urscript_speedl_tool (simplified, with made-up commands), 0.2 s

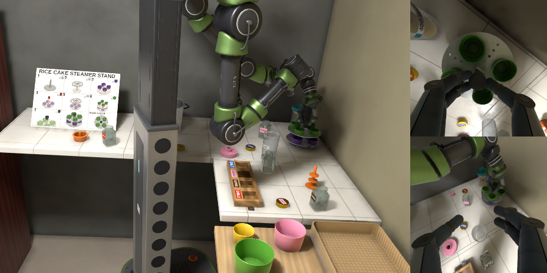R 365 462 1565, 30 64 71, 92 0 -39, 54, tips 0 -36 145, 12 35 147, -12 35 146. L 569 683 1787, 0 100 1, 50 0 -86, 22, tips 0 20 144, 12 -20 146, -12 -19 146. Base. Camera 1708, 3 41 91, 100 -8 0

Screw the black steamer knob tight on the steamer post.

right: speedl(in_tool([0.001, -0.001, 0.001, 0.00, 0.00, 0.00]), a=5)
right: rq_move(145)
right: set_thumb([0.000, 0.000, 0.000])
right: set_index([0.000, 0.000, 0.000])
right: set_middle([0.000, 0.000, 0.000])
left: speedl(in_tool([0.000, 0.000, 0.000, 0.00, 0.00, 0.00]), a=5)
left: rq_move(240)
left: set_thumb([0.000, 0.011, 0.004])
left: set_index([0.000, 0.000, 0.005])
left: set_middle([0.000, 0.000, 0.000])
set_base([0.000, 0.000, 0.00])
